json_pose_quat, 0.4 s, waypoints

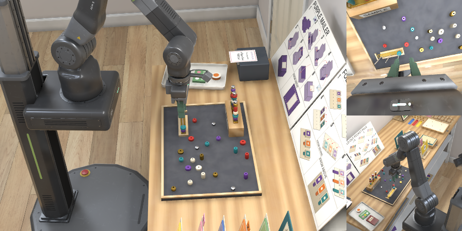R 430 -159 126, 0 0 -100, -3 -100 0, 27. Camera 597 -1517 1244, -11 76 -64, 99 9 -6
{"arm": {"position": [0.430, -0.159, 0.126], "rotation": [0.002, -1.000, 0.014, -0.001], "gripper": 0.027}}

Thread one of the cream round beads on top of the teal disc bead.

{"arm": {"position": [0.461, -0.254, 0.069], "rotation": [0.000, -0.978, -0.209, 0.001]}}
